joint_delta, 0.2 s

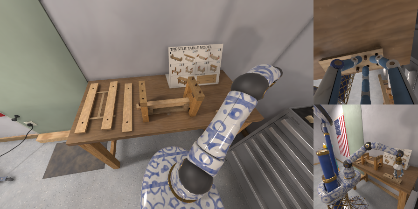R joints 43 47 -21 67 16 69 69, 394 -472 56, 0 0 -100, -68 -73 0, 23, tips 0 -19 146, 17 10 147, -17 10 147. Torso joints 473. Base. Camera 16 140 642, 63 -9 -77, -14 -99 0

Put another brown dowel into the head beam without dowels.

R500503501505501492499499t500500500i500500500m500500500 B500500500
